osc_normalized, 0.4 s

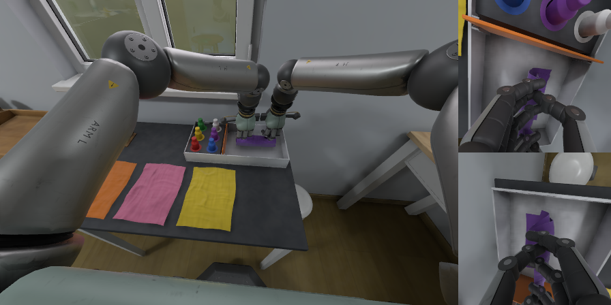R 693 -124 93, 25 4 -97, -95 -18 -25, 0, tips 0 9 139, 23 -5 141, 0 20 147, -23 -13 140. L 672 -9 91, 24 4 -97, 95 18 25, 0, tips 0 6 139, 23 8 141, 0 -3 148, -23 12 140. Base. Head 5 48. Camera 135 6 571, 66 6 -75, 9 -100 0

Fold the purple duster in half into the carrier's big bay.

[0.106, -0.003, 0.118, 0.022, -0.101, 0.000, 1.00, 0.000, 0.000, 0.000, 0.000, 0.000, 0.000, 0.000, 0.000, 0.000, 0.000, 0.000, 0.000, 0.108, -0.003, 0.114, 0.023, -0.100, -0.002, 1.00, 0.000, 0.000, 0.000, 0.000, 0.000, 0.000, 0.000, 0.000, 0.000, 0.000, 0.000, 0.000, 0.000, 0.000, 0.000, 0.000, 0.000]
